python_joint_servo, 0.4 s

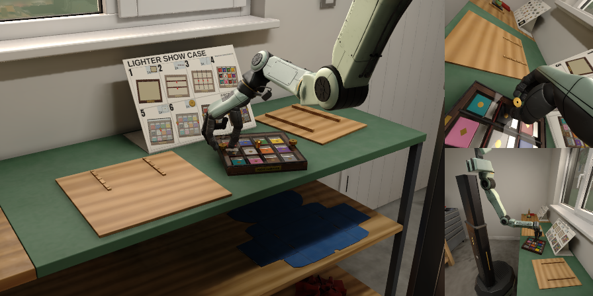R joints 61 17 74 35 -79 -73, 441 -400 51, 0 -1 -100, 99 15 0, 27, tips 19 33 149, 31 79 150, 8 79 150, -13 48 79. Torso joints 773. Base. Camera 339 965 629, 7 -91 -40, -100 -8 1
arm.servo_j([1.063, 0.302, 1.292, 0.607, -1.373, -1.275])
arm.gripper.move(0.027)
arm.move_thumb(0.019, 0.033, 0.149)
arm.move_index(0.031, 0.079, 0.150)
arm.move_middle(0.008, 0.079, 0.150)
arm.move_ring(-0.013, 0.048, 0.079)
torso.move(0.773)
base.move(0.000, 0.000, 0.000)

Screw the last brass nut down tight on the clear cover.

arm.servo_j([1.049, 0.548, 0.899, 0.616, -1.624, -1.852])
arm.move_thumb(0.020, 0.033, 0.149)
